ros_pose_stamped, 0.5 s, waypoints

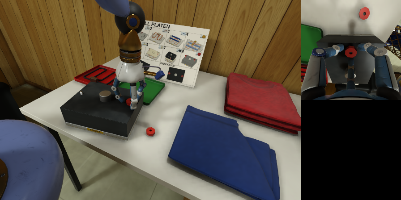R 467 -52 98, 0 0 -100, -95 31 0, 41, tips 0 -29 146, 25 14 147, -25 14 146. Camera 109 -271 416, 74 30 -60, 42 -90 7
pose: {position: {x: 0.4673, y: -0.0523, z: 0.0977}, orientation: {x: -0.586, y: 0.810, z: 0.002, w: 0.001}}
gripper: {position: 0.0410}
thumb: {thumb_x: 0.0000, thumb_y: -0.0285, thumb_z: 0.1462}
index: {index_x: 0.0248, index_y: 0.0138, index_z: 0.1466}
middle: {middle_x: -0.0247, middle_y: 0.0143, middle_z: 0.1465}

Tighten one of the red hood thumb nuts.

pose: {position: {x: 0.4675, y: -0.0520, z: 0.0987}, orientation: {x: -0.871, y: 0.491, z: -0.002, w: 0.001}}
thumb: {thumb_x: 0.0000, thumb_y: -0.0283, thumb_z: 0.1463}
index: {index_x: 0.0249, index_y: 0.0140, index_z: 0.1465}
middle: {middle_x: -0.0247, middle_y: 0.0145, middle_z: 0.1461}
